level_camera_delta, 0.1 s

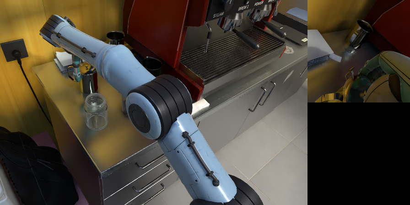R -198 604 767, 0 100 0, 52 0 86, 73, tips 19 4 149, 25 94 149, 5 95 149, -15 89 144, -33 91 130. Camera 688, 8 70 71, 99 -12 0

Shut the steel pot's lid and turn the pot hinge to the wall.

R500502500500500500499t499499500i500501500m500501500r500500500l500501500
